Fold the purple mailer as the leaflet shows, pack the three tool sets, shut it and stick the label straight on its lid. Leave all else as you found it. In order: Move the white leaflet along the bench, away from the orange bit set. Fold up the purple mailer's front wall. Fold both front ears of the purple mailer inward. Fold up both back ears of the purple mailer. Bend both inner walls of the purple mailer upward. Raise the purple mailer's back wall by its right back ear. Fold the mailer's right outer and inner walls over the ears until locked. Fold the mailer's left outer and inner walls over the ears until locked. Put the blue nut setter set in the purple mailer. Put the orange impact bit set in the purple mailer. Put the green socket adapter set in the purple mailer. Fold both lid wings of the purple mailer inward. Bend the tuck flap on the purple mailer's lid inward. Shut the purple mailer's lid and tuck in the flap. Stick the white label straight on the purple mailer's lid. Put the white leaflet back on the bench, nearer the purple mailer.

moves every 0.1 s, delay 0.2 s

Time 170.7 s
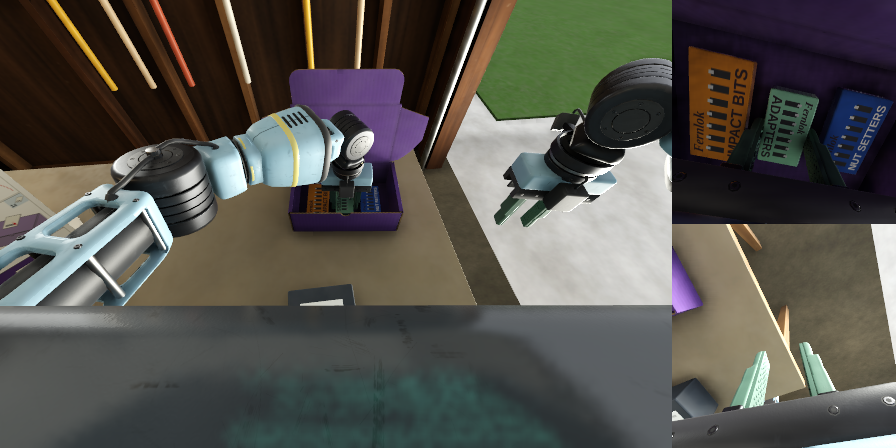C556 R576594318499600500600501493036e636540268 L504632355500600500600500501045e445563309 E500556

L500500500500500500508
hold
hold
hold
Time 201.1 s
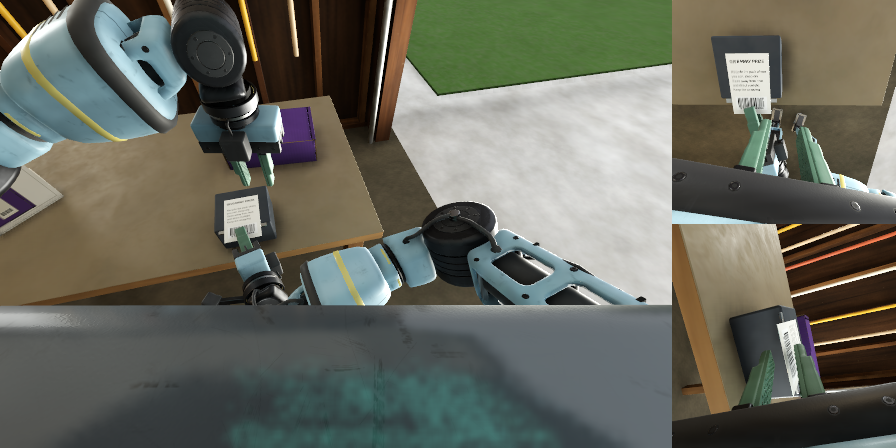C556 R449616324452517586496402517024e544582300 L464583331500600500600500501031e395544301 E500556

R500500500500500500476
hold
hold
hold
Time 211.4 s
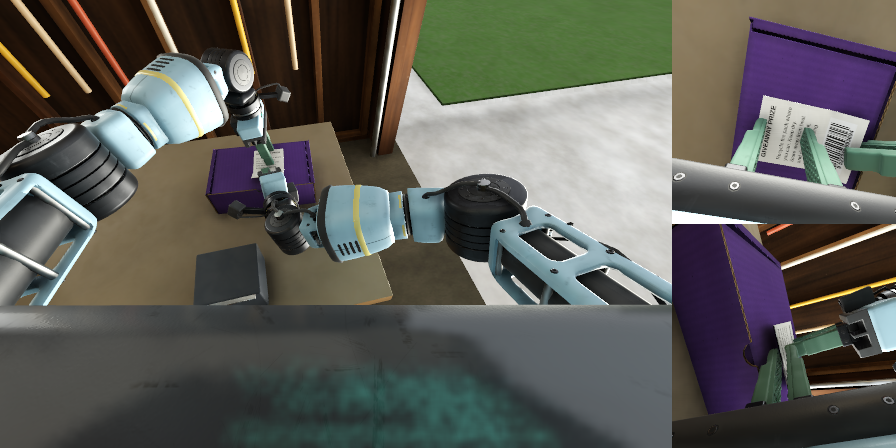C556 R456612365461523589496403523008e549573306 L456614382517599503515500401040e418557309 E500556

R507468471491500499500e515479509 L501502500505499501500
R518464478488500498500e525472511 L501498499502500500500
R532469489488500498500e536472510 L501493497498500499500
R545476497489500499500e546476506 L502493493495501499500
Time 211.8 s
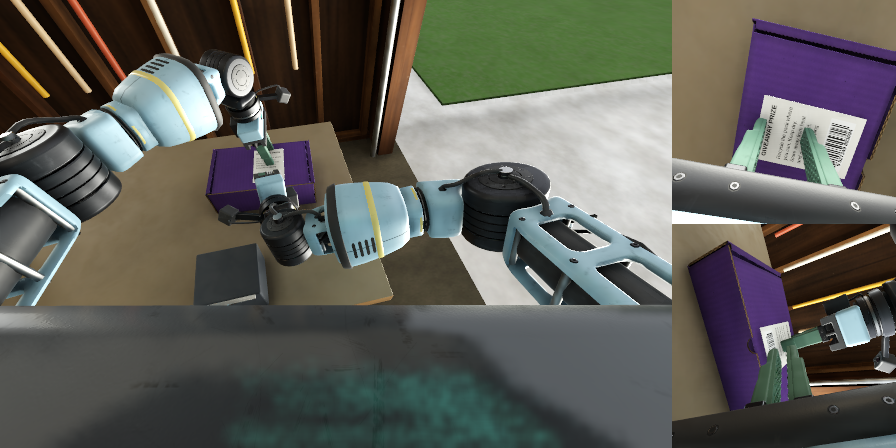C556 R459603352461531586495405532009e554570308 L457613382516598510516507402040e414556308 E500556

R552480500491500499500e553477501 L502497490495501500500
R555483501491500499500e555479496 L502506491495501500500
R555483501491500499500e555478492 L500511495
R554484502492500499500e554477487 L500509499504499500500
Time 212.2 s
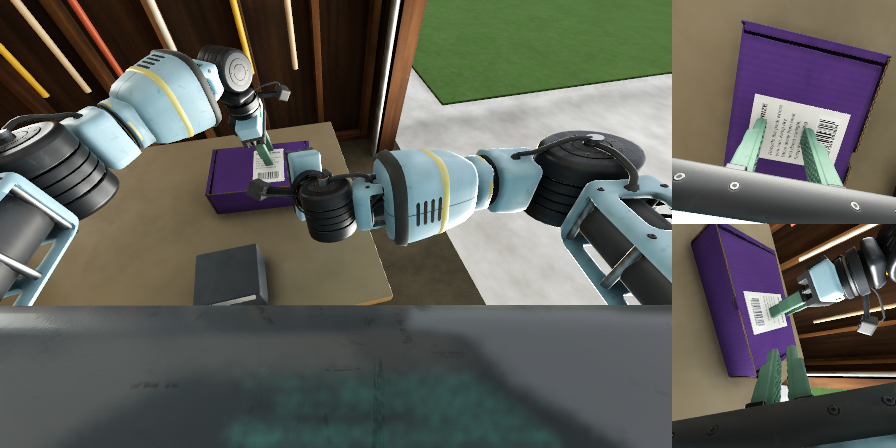C556 R478593350462545581493412546009e572559311 L457612378517599503515501401041e413555308 E500556

R551484502493500499500 L500503499509499501500
R531490501495500499500 L500497498
R512497501 L501493496499500500500
L501493494495500499500
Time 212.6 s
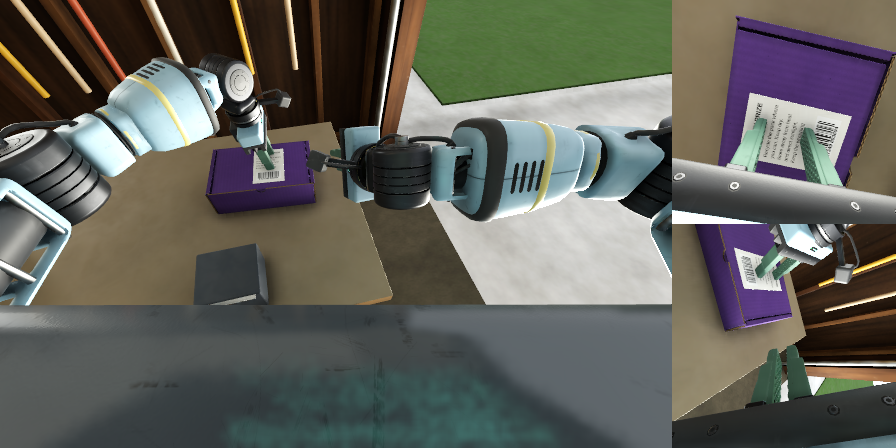C556 R500587351463554575492417556009e595550306 L457614378516598509516507401040e410557307 E500556

L501498490494501499500
L501507491495501499500
L501511495
L500509498504499501500
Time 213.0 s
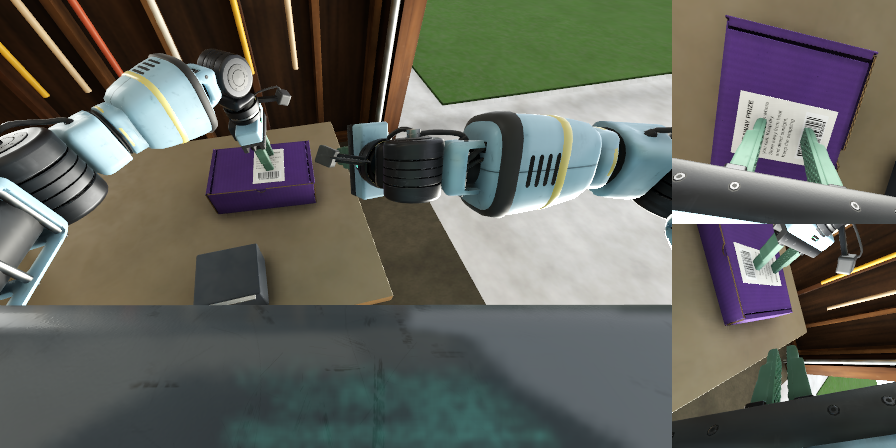C556 R501586351463555574491418557009e598548305 L458612374517598503515500401041e410556306 E500556

L500503499509499501500
L500498499
L500493497499500500500
R500500500 L502493493495500500500
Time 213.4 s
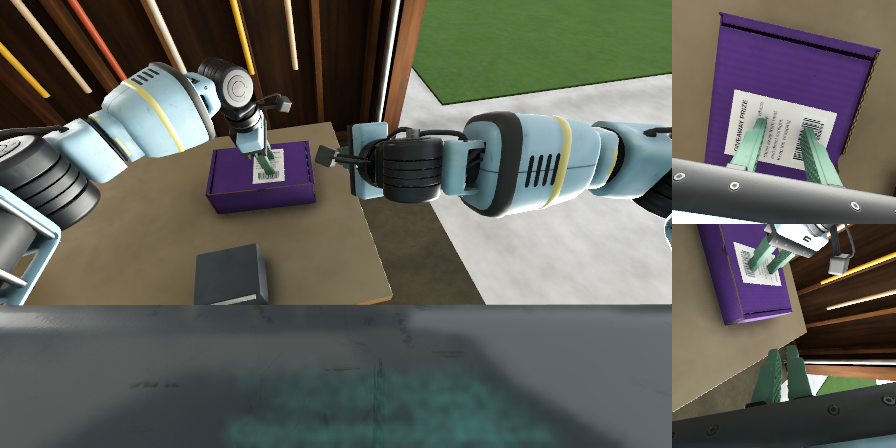C556 R501586351463555574491418557009e598549305 L458614374516598509516507401040e406558305 E500556

L502497490494501499500
L501507491495501499500
L500511495
L501509499504499501500
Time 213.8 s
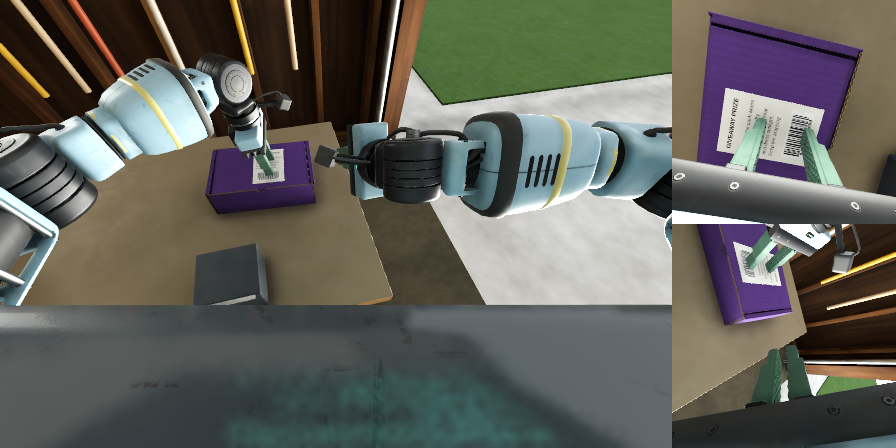C556 R501586351463555574491418557009e598549305 L458612371517598503515500401041e406557305 E500556

L501501500508499501500
L500481499503500500500
L497461498497500499500e497479503
L483456494495500501500
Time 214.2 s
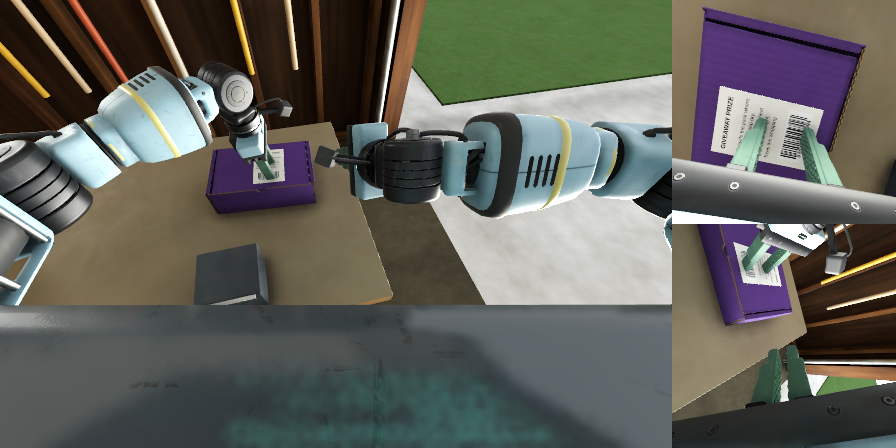C556 R501587351463555574491418557009e598549305 L458613370516598508516506401041e404559304 E500556

L466468486496500503500
L454479481497500504500
L450484479498500504500
L450487479499500505500
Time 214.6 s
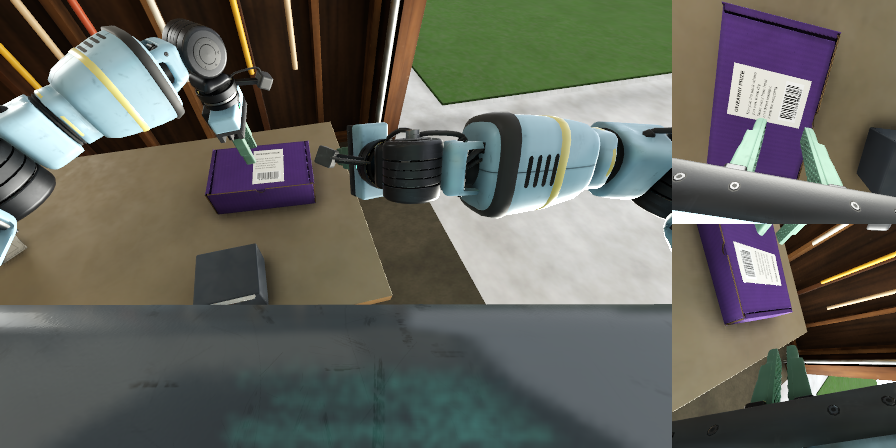C556 R501587351463555574491418557009e597549305 L448597366514599503515501401041e398551303 E500556

L451487479499500505500
L450487479499500505500e468490476
L449488479499500505500e470489474
L449488479499500504500
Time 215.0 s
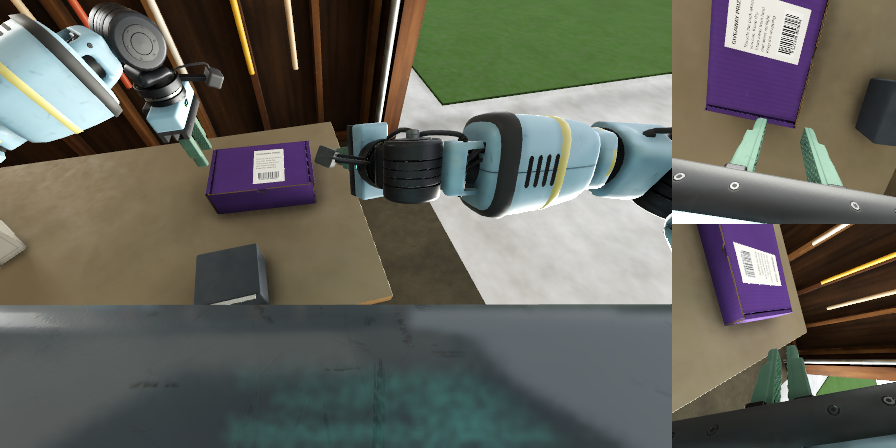C556 R501587351463555574491418557009e598549305 L430592358508600502515500401041e383548293 E500556

L453487480499500504500
R500502500 L472494487498500503500
L490497496
hold
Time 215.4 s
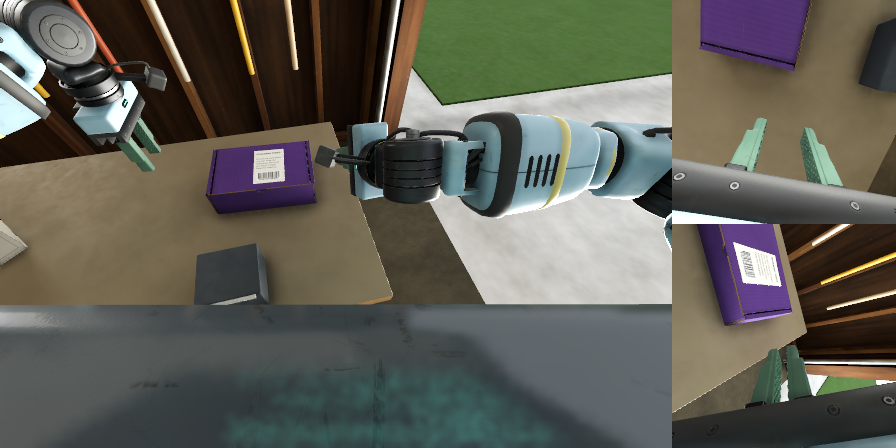C556 R501587351463555574491418557009e598549305 L407587348501600501515500401041e371544282 E500556

hold
hold
hold
L500501500
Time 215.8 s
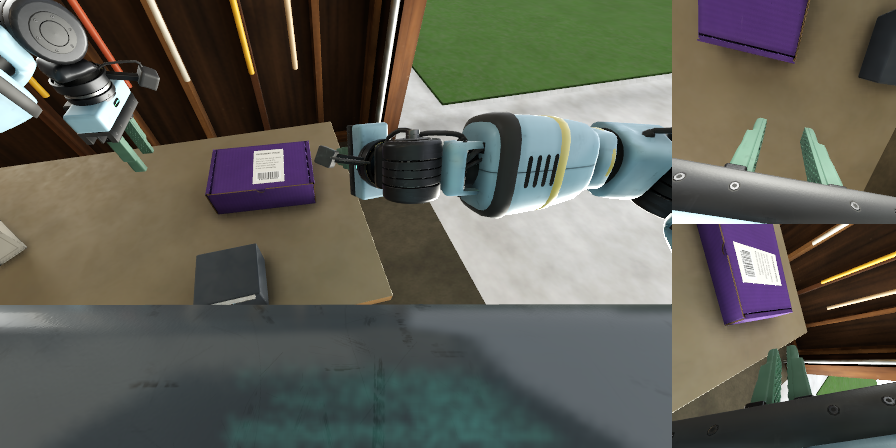C556 R501587351463555574491418557009e598549305 L406586348500600500515500401041e370544281 E500556

hold
hold
hold
R507481498492510507500 L499480492499491490516
R513462495484521514500 L497461485498481480500
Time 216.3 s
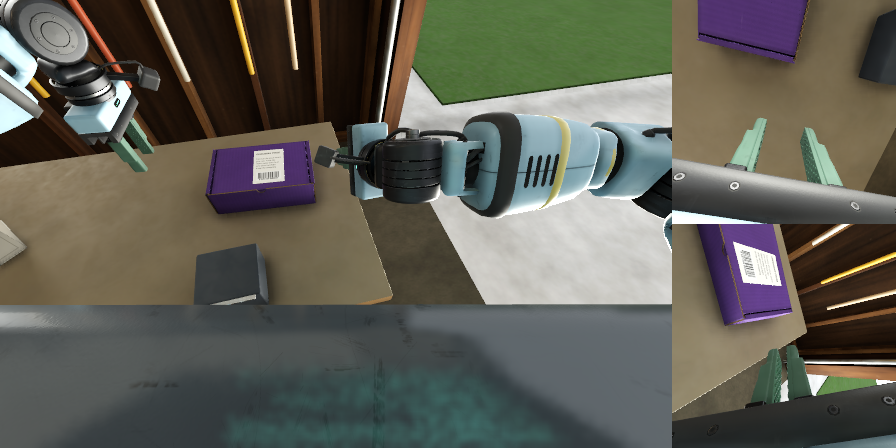C556 R501587351463555574491418557009e598549305 L406586348500600500515500401041e371544281 E500556

R515452492481525517500 L493451479498476476500
R514455492480525517500e499477502 L491456476497476476500
R517456493480525517500 L487463471497478477500e477494459
R519458492479526517500 L483473465497480478500e476496449
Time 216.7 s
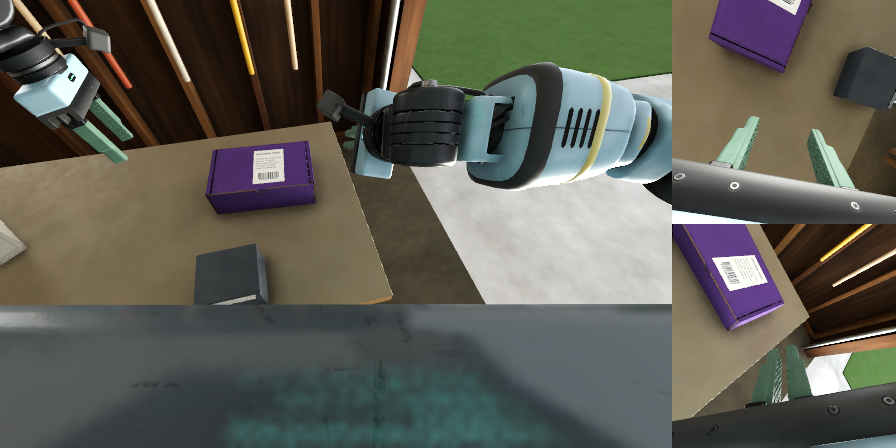C556 R505574350471563572519431569009e598544305 L405573342523597500536492407057e365542274 E500556

R523462489480526517500 L479482460498481480500e477497439
R528471487480525516500 L477492458498483483500
R536479485480525516500 L476496457498485484500
R542485483480524516500 L476497457498486484500
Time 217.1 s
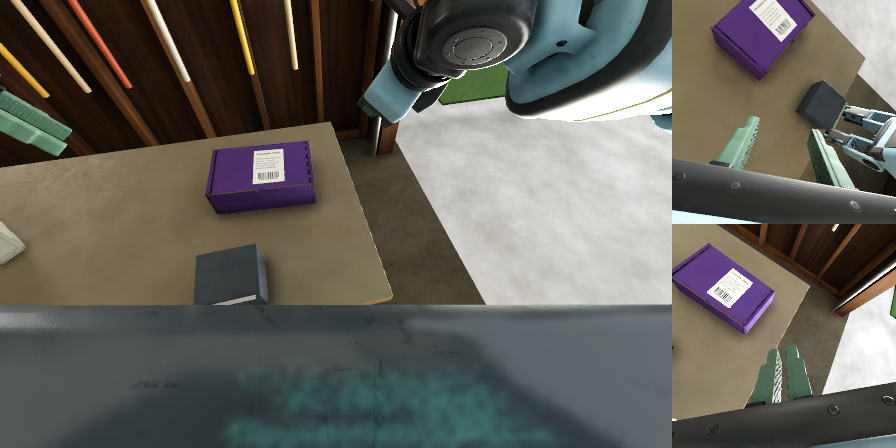C556 R514556346478577560561463570009e599534304 L398560327551585508557473422057e356540252 E500556

R546494482481523516500 L476498457498486485500
R547499481482523515500 L477498459498487486500
R546501481483522514500 L486499474499492491500
R546501482483521514500
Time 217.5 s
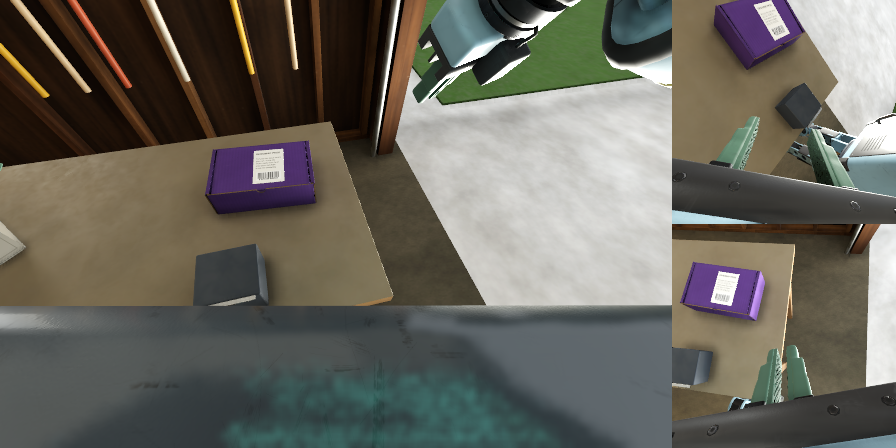C556 R531549339477587544588499548009e611534297 L388559309567572520565457437057e353538223 E500556

R546501484483521514500e535505462 L500500501
R542501485484520513500 L500500502
R526499489490512508500
R509500495496504503500
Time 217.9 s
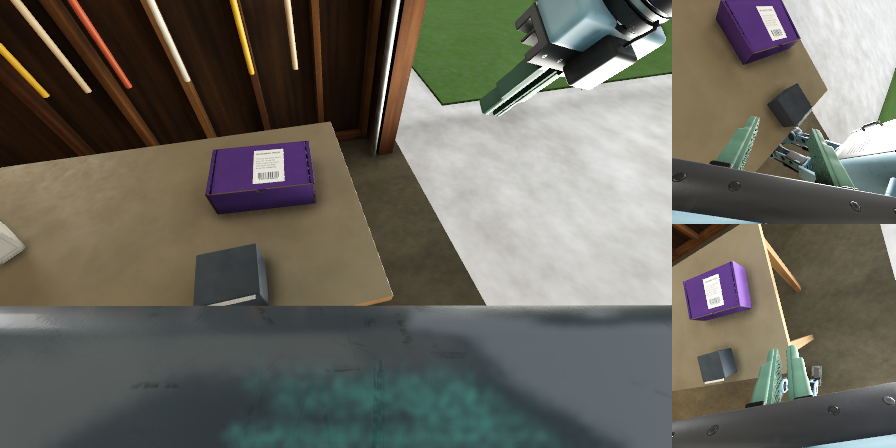C556 R551550331470591530595527514009e626538283 L384558302571566524565451442057e354536214 E500556

hold
hold
hold
R500500500
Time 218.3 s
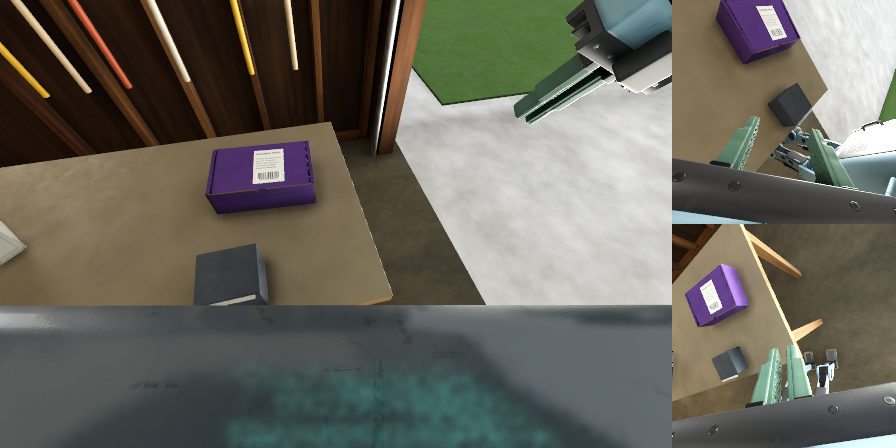C556 R558549328466591525594535500009e631539277 L384558303571567524565451442057e354536214 E500556

hold
L500500500
hold
hold
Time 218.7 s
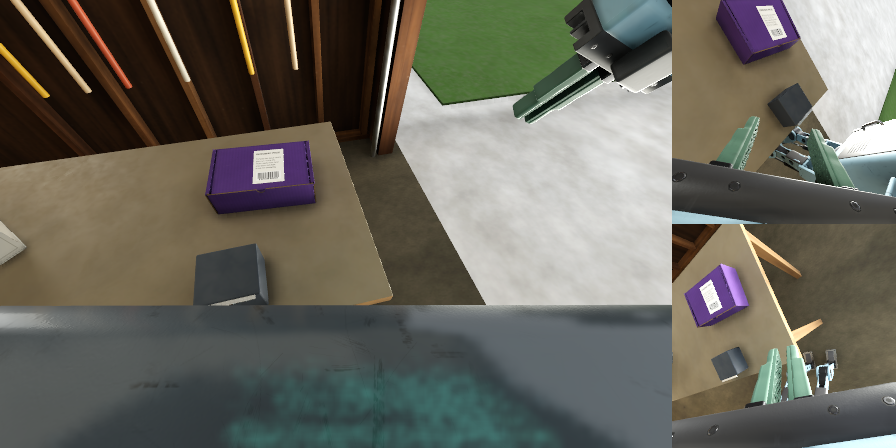C556 R558550328467591525594534501009e631539277 L384558303571567524565451442057e354536214 E500556

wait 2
B500502500
B501506501
B502509502
B502511502
B502514502
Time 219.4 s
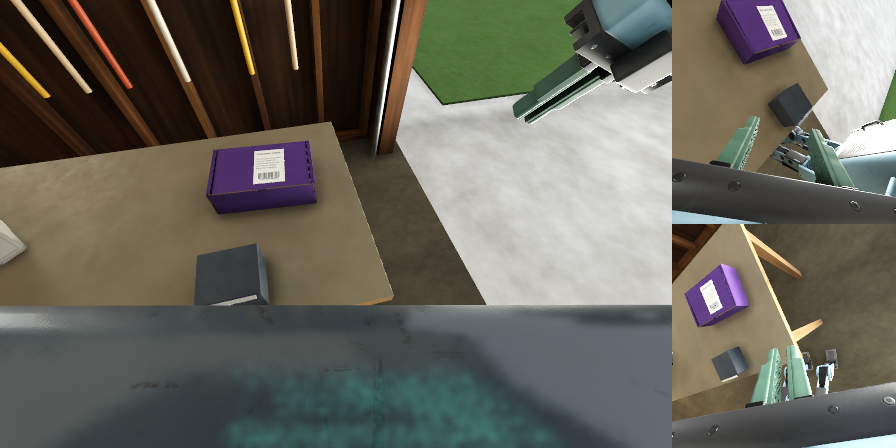C556 R558550328467591525594534501009e630539277 L384558302570567524566452442057e353536214 E500556

B503516502
B504519503
B504521504
B504524504
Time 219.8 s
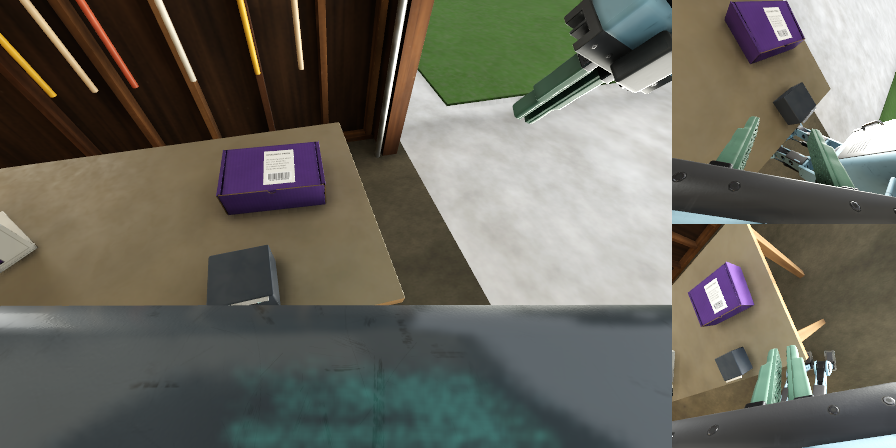C556 R558550328467591525594534501009e630539277 L384558302570567524566452442057e353536214 E500556

B504526504
B505528505
L500500500 B505530505
B506532505
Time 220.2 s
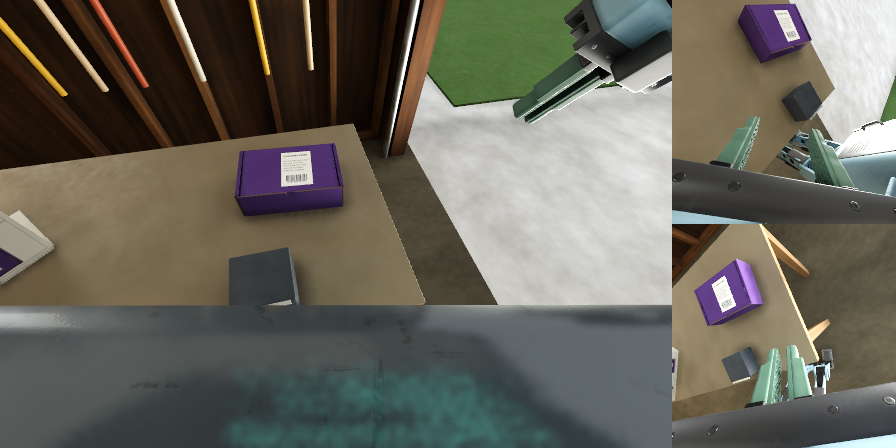C556 R558550328467591525594534501009e630539277 L384558302571567524566452442057e353536214 E500556

B506534505
B506536506
B506537506
B507538507
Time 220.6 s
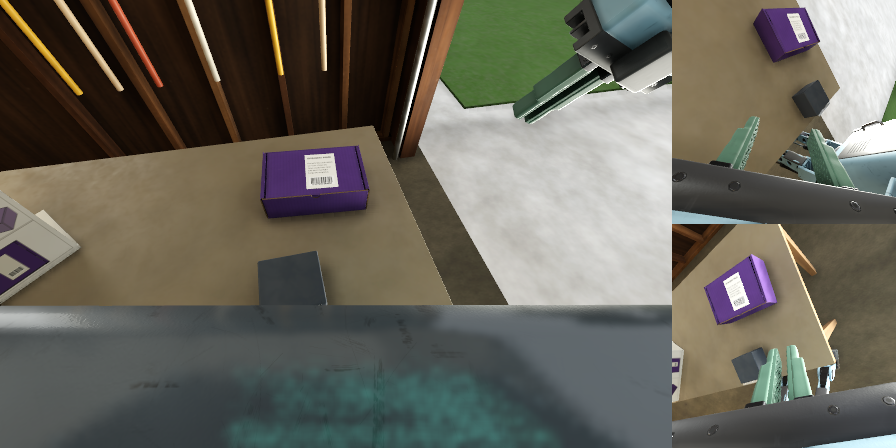C556 R558550328467591525594534501009e630539277 L384558302570567524566452442057e353536214 E500556

B507538507
B507539506
B507540506
B507540507
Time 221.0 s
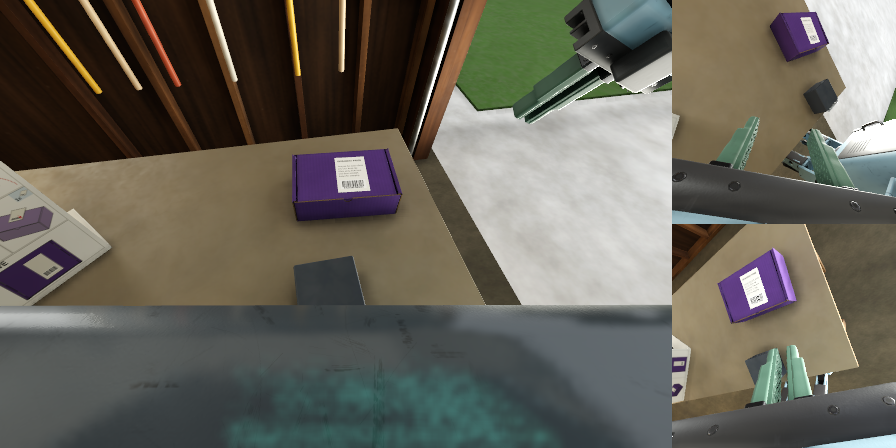C556 R558550328467591525594534501009e631539277 L384558302571567524565452442057e354536214 E500556

B507540507
B507540506
B507541506
B507540507
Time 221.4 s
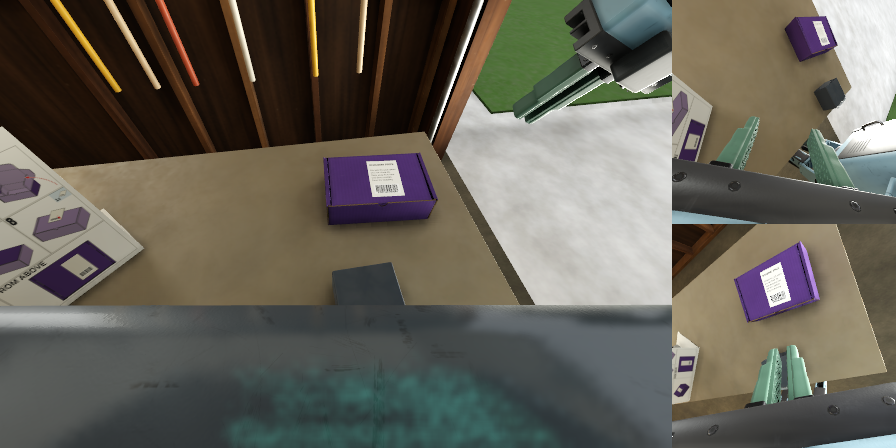C556 R558550328467591525594534501009e631539277 L384558303571567524565451442057e354536214 E500556

B507539507
B507538506
B507537506
B507536506
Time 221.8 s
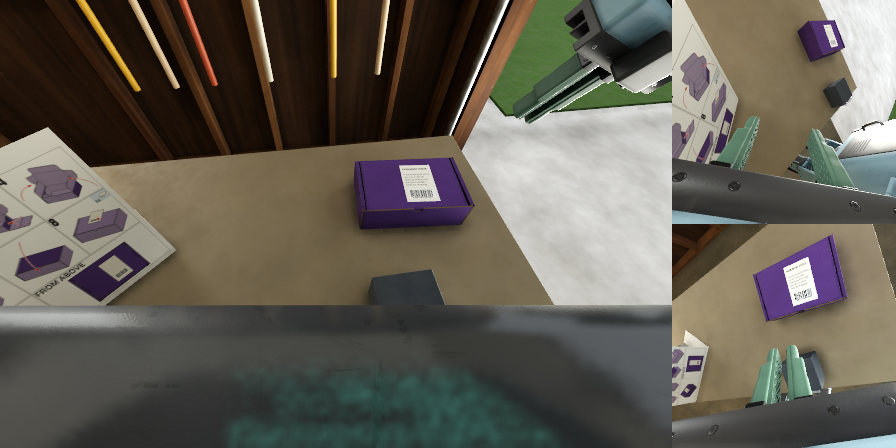C556 R558550328467591525594534501009e631539277 L384558303571567524565451442057e354536214 E500556

B506535506
B506533505
B505531505
B505530505
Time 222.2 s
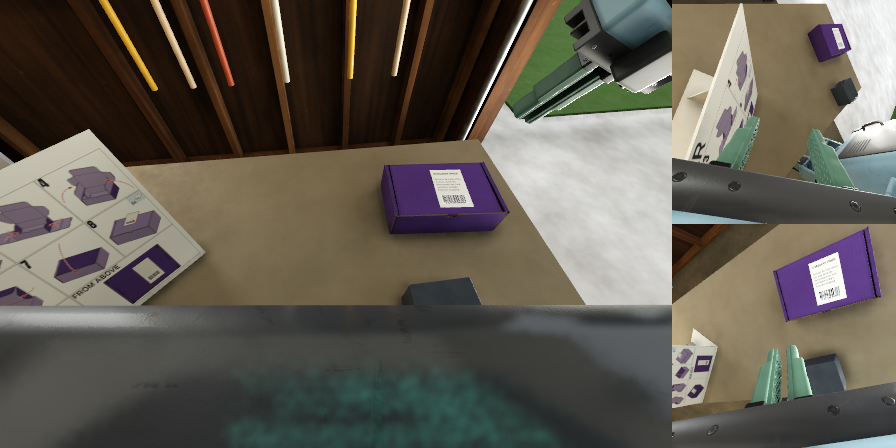C556 R558550328467591525594534501009e631539277 L384558302571567524565451442057e354536214 E500556

B505527505
B505525504
B504523504
B504520503
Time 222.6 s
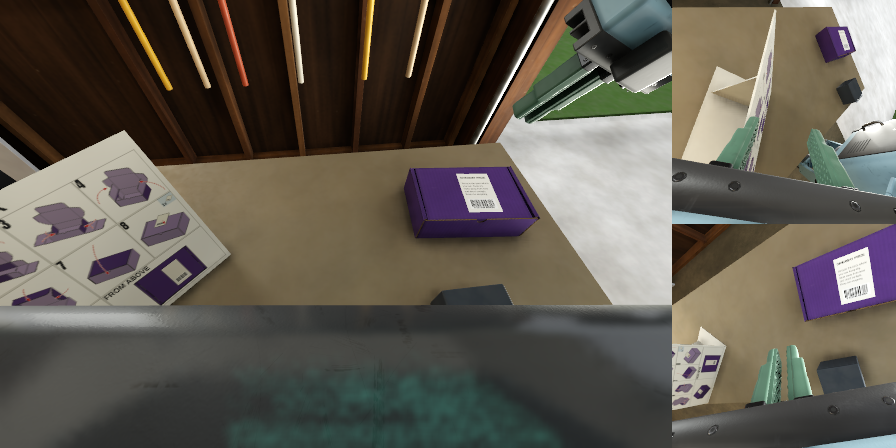C556 R558550328467591525594534501009e631539277 L384558303571567524565451442057e354536214 E500556

B503518503
B503516503
B502513502
B502510501
